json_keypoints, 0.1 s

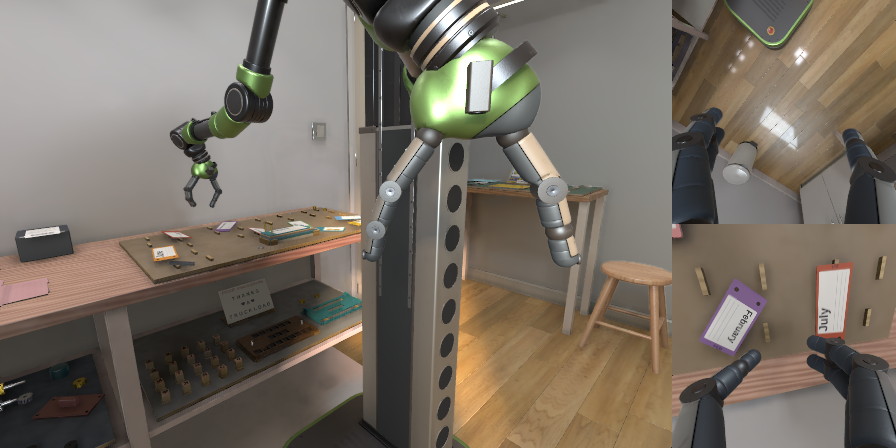R 164 -697 112, 18 1 -98, 98 0 18, 50, tips 0 -34 146, 12 33 147, -12 33 146. L 323 391 213, 0 0 -100, -58 82 0, 126, tips 0 75 145, 12 -74 147, -12 -74 147. Base. Camera 578 530 295, -63 -75 -22, -76 65 -3
{"right": {"points": [142.1, -699.0, 230.5, 129.1, -697.4, 106.2, 197.9, -697.4, 118.7], "thumb": [0.0, -34.2, 145.9], "index": [11.5, 33.0, 146.6], "middle": [-11.5, 32.6, 146.5]}, "left": {"points": [323.3, 390.5, 333.5, 280.8, 450.4, 213.7, 365.3, 331.2, 213.2], "thumb": [0.0, 75.2, 145.4], "index": [11.5, -74.1, 146.5], "middle": [-11.5, -74.1, 146.5]}, "base": [0.0, 0.0, 0.000]}

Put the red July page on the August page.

{"right": {"points": [141.0, -699.5, 230.3, 128.1, -697.8, 106.0, 197.1, -697.9, 118.6], "index": [11.5, 34.0, 146.6], "middle": [-11.5, 32.7, 146.5]}, "left": {"points": [321.9, 390.1, 333.9, 279.6, 450.0, 214.1, 364.2, 330.9, 213.8]}, "base": [44.4, 0.3, 0.000]}
